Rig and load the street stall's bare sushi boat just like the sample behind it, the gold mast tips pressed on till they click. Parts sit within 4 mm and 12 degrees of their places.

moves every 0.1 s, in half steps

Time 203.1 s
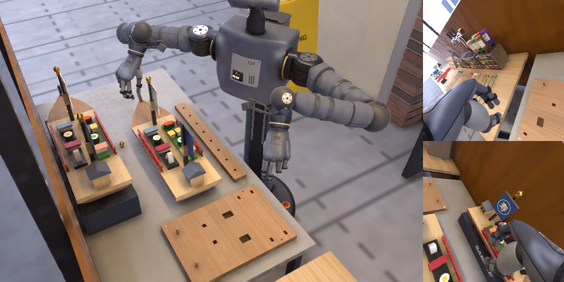C542 R428712551500600500450500414030t515525625i524569625m506569626r490540566l479539560e409697641 L543717455496600492516508598013t515467624i524439625m506439625r490460566l479461559e625693490

B500500523
B500500513
R499500502 L496498502 B497500504
B487500499
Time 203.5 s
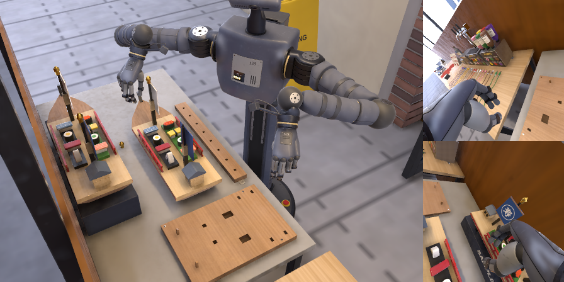C542 R430712548500600501453501412030t515525625i524569625m506569626r490540566l479539560e408697636 L547717455496600492513508599013t515467624i524439625m506439625r490460566l479461559e630693494

B473500499
R504496511 B459500499
B449500500
B443500500
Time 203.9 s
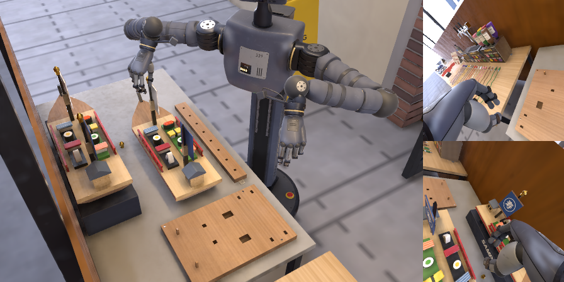C542 R437712563500600501453501412030t515525625i524569625m506569626r490540566l479539560e416697650 L554717469497600492513508599013t515467624i524439625m506439625r490460566l479461559e637693508

B443500500
B448500500
B456500500
B468500500
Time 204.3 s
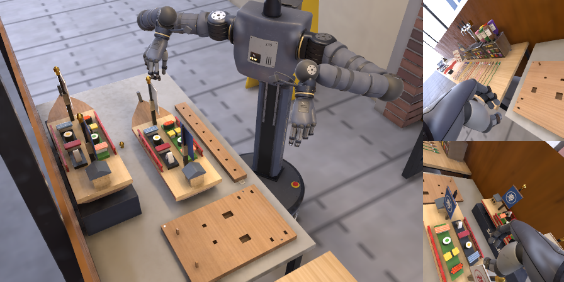C542 R449712585500600500453500412030t515525625i524569625m506569626r490540566l479539560e427697671 L567716492496600492513509599013t515467624i524439625m506439625r490460566l479461559e648693528

B482500500
hold
hold
hold
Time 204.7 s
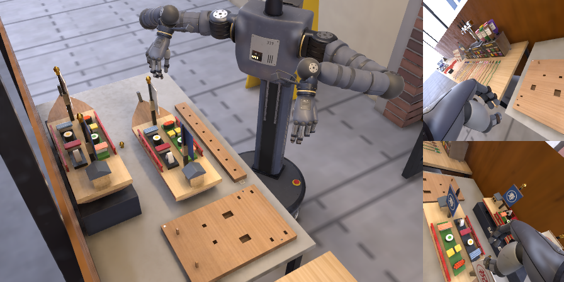C542 R450712587500600500453500412030t515525625i524569625m506569626r490540566l479539560e429697675 L567717493496600492513508599013t515467624i524439625m506439625r490460566l479461559e650693532

hold
hold
R480510500498504499500
R452526490497508498500
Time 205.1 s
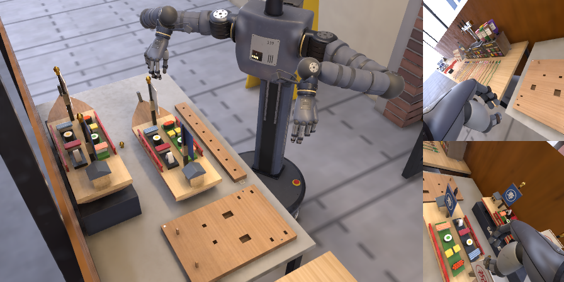C542 R447714586501600500451500413030t515525625i524569625m506569626r490540566l479539560e429697675 L568716494496600492513508599013t515467624i524439625m506439625r490460566l479461559e650693532

R425540485497512498500
R410546486495514496500
R404550486494514495500
R406552488495516496500
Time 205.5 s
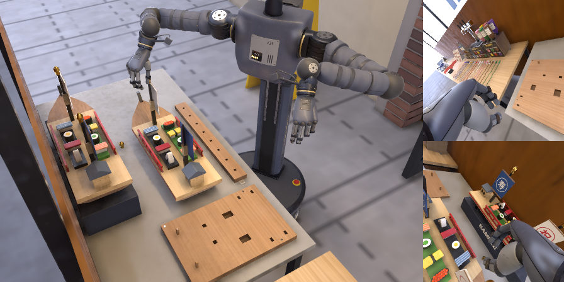C542 R428724583504600496442499418030t515525625i524569625m506569626r490540566l479539560e431698682 L568716494496600492513508599013t515467624i524439625m506439625r490460566l479461559e650693532

R407556489495516496500
R407558489494516495500
R408562494495516496500
R413564501495516496500
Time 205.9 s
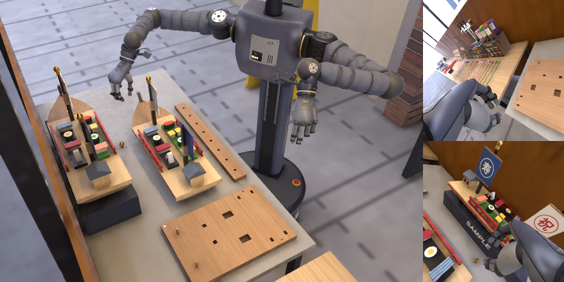C542 R408737581507599493433499426030t515525625i524569625m506569626r490540566l479539560e431700683 L568717494496600492513508599013t515467624i524439625m506439625r490460566l479461559e650693532

R424566507495514496500
R436568514494514498500
R453566522494512498500
R469564529495512496500
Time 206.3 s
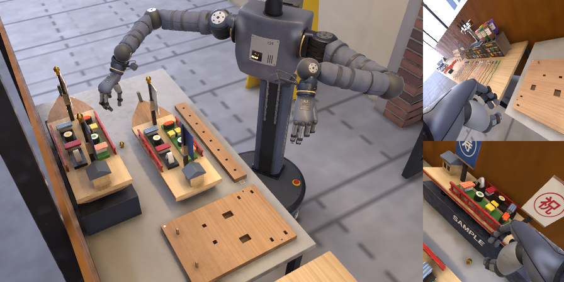C542 R396752585509599488426499433030t515525625i524569625m506569626r490540566l479539560e432701684 L568717494496600492513508599013t515467624i524439625m506439625r490460566l479461559e650693532

R486564537497512498500
R498568542497512498500
R505572532495512496500
R506578518495512496500
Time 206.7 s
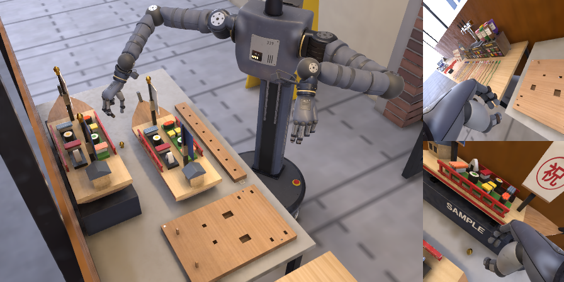C542 R395765592510598485421499439030t515525625i524569625m506569626r490540566l479539560e434700689 L568716494496600492513508599013t515467624i524439625m506439625r490460566l479461559e650693532

R504584498497512498500
R503588480498512496500
R503586464496512495500
R502576456495512496500e491548447
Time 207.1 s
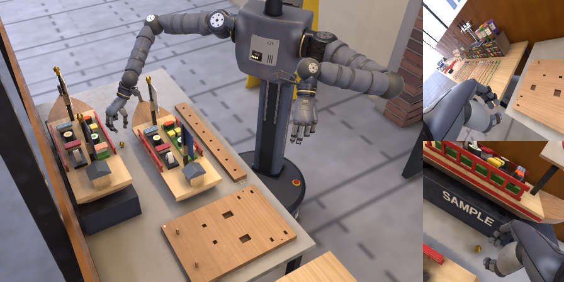C542 R396784588512598481416500446030t515525625i524569625m506569626r490540566l479539560e432708683 L568717494496600492513508599013t515467624i524439625m506439625r490460566l479461559e650693532

R501556460497510498500e494540455
R499536469497508500500e499532469
R501520486
hold
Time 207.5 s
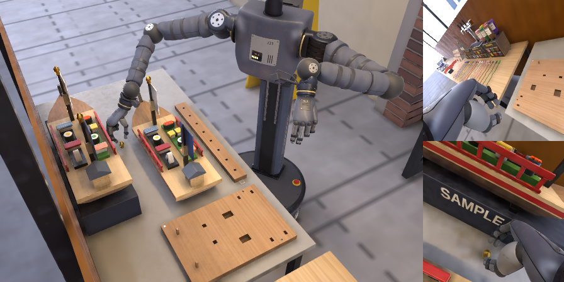C542 R396793581512597479413500451030t515525625i524569625m506569626r490540566l479539560e431715676 L568717494496600492513508599013t515467624i524439625m506439625r490460566l479461559e650693532

hold
hold
hold
R500514497
R499530494
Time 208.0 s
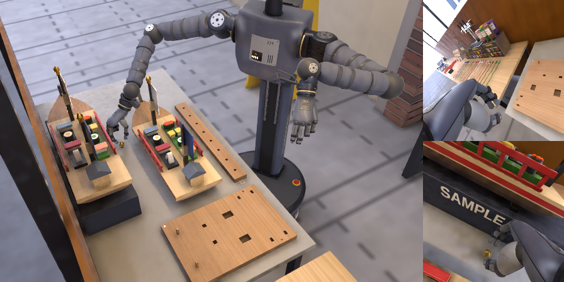C542 R396794581512597479413500451030t515525625i524569625m506569626r490540566l479539560e432716675 L568717494496600492513508599013t515467624i524439625m506439625r490460566l479461559e650693532

R500536497
R498530499
R500516500
hold
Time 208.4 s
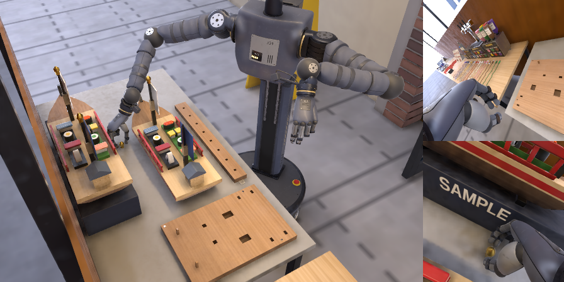C542 R396800581512597479413500451030t515525625i524569625m506569626r490540566l479539560e432719673 L568717494496600492513508599013t515467624i524439625m506439625r490460566l479461559e650693532

hold
Rt500505500i500496500m500495500
Rt500506500i500495500m500494500
Ri500495500m500494500
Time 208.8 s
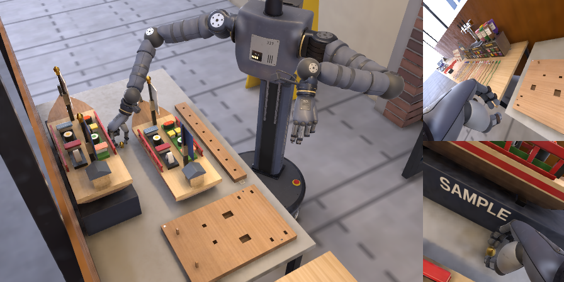C542 R396800581512597479413500451023t515528625i524566625m506566626r490540566l479539560e432719673 L568717494496600492513508599013t515467624i524439625m506439625r490460566l479461559e650693532

Rt500505500i500495500m500494499
Rt500505500i500495500m500494499
Rt499500500i500495500m500499500
hold
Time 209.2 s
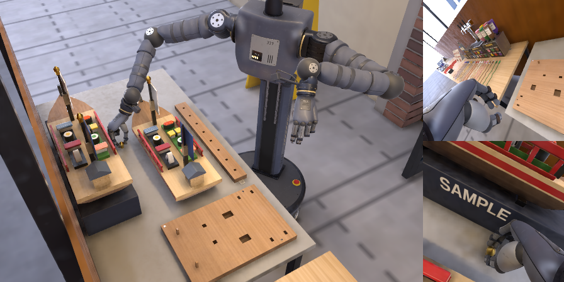C542 R396800581512597479413500451017t515530625i524561626m506562626r490540566l479539560e432719673 L568717494496600492513508599013t515467624i524439625m506439625r490460566l479461559e650693532

Rt500509498i499497499m500496498r500500499
Rt501516495i499496498m500493497r500500497l500500498
Rt502515496l501500497
R500496500i499495498r500500497
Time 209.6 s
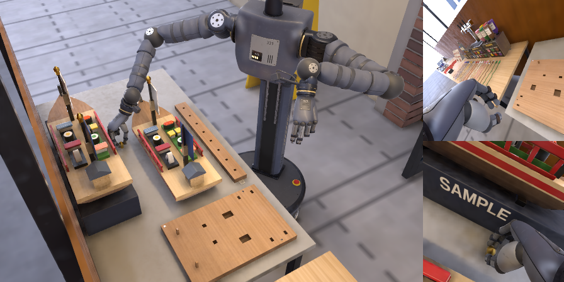C542 R396800581512597479413500451015t515532625i524561625m507562626r490540564l479539557e432719673 L568717494496600492513508599013t515467624i524439625m506439625r490460566l479461559e650693532

R500478500m499493497r500500497l501501497
R500456500r500500497
R502428497m499492497r500500497l500500498
R506404495t501513496i499494498r500500497l500500498
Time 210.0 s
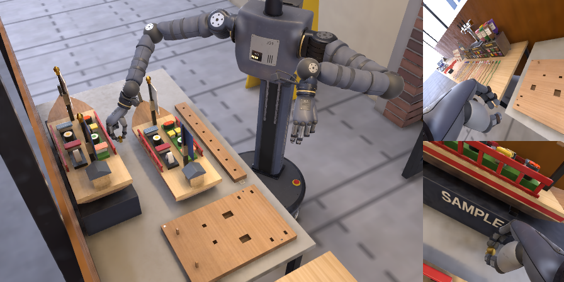C542 R396788580511597479413499451015t516532625i524561625m506562626r490540561l479540555e431715676 L568717494496600492513508599013t515467624i524439625m506439625r490460566l479461559e650693532

R512392491l500500498
R519392489t501514496r500501497l500501498
R525394484t501516495i498493498m500492497l500501498
R530398478t501517495
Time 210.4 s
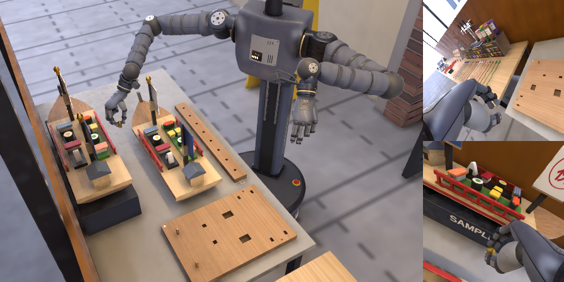C542 R401765577511597479413499451014t516532625i524560625m506562626r490541558l478541552e431708679 L568717494496600492513508599013t515467624i524439625m506439625r490460566l479461559e650693532

R538402474m500491496r500501499l500501499
R546408470l500501499e493488479
R554414463t501516495i499492497r500501499e492494468
R560418458e491502453
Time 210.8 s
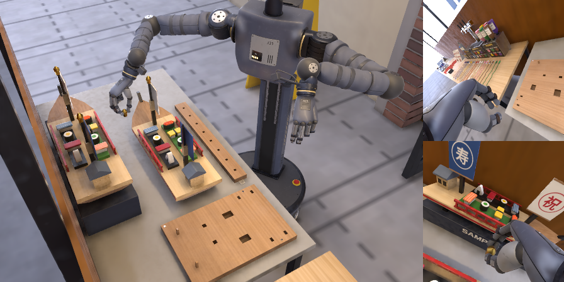C542 R411745570511597479413499451014t516532625i524560625m506562626r490542557l478542551e430705675 L568716494496600492513508599013t515467624i524439625m506439625r490460566l479461559e650693532

R567426453e490500444
R571432451r499501499e492502433
R575438449e495506422
R579442447e498500415
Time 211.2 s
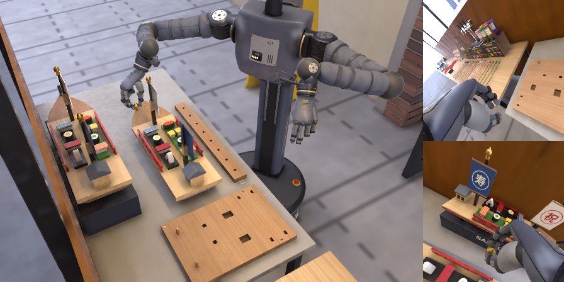C542 R427730559511597479413500451014t516532625i524560625m506562626r490542556l478542551e428706661 L568717494497600492513508599013t515467624i524439625m506439625r490460566l479461559e650693532

R580448446e503498408
R583456445e508492405
R585466442
R588472439
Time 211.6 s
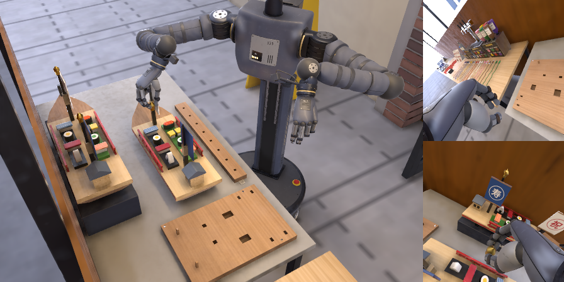C542 R445721547511597479413500451014t516532625i524560625m506562626r490542556l478542551e429705641 L568717494497600492513508599013t515467624i524439625m506439625r490460566l479461559e650693532

R591480439
R589488440
R585494442e539488411
R578496449
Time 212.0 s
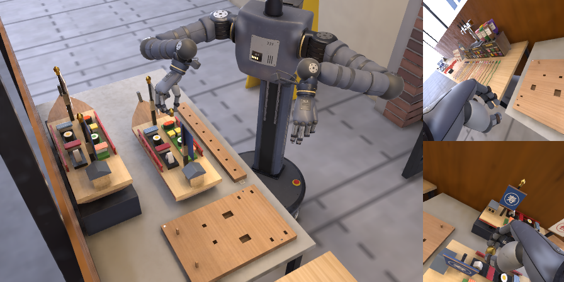C542 R464719534511597479413500451014t516532625i524560625m506562626r490542556l478542551e436703620 L568717494496600492513508599013t515467624i524439625m506439625r490460566l479461559e650693532

R557504463
R534512479
R515510491
hold
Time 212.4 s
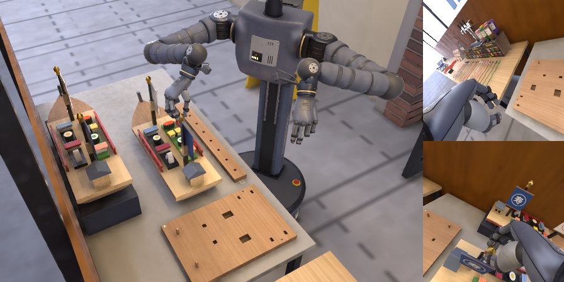C542 R471720529511597479413500451014t516532625i524560625m506562626r490542556l478542551e441704611 L568717494496600492513508599013t515467624i524439625m506439625r490460566l479461559e650693532

hold
hold
R507506491501500496500
R514510483502500494500
